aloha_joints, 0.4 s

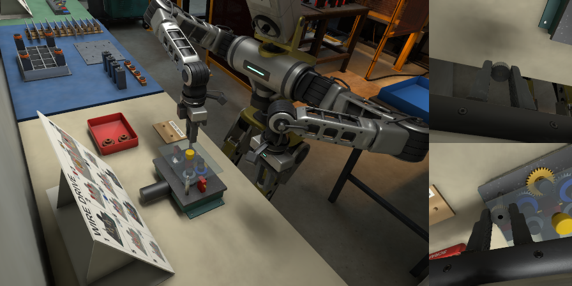R joints 117 11 -109 99 -65 74 99, 384 14 949, 1 0 -100, 32 95 0, 25. L joints 119 70 -109 123 102 -92 43, 354 285 956, 0 0 -100, -14 -99 0, 25. Torso joints 347. Base. Camera 857 584 1517, -56 -55 -62, -75 65 10
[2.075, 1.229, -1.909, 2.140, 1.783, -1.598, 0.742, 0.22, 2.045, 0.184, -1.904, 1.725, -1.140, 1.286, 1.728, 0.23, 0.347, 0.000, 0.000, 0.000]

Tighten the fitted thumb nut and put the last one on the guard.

[2.119, 1.213, -1.868, 2.111, 1.844, -1.664, 0.738, 0.17, 2.137, 0.146, -2.014, 1.731, -1.039, 1.188, 2.483, 0.18, 0.347, 0.000, 0.000, 0.000]
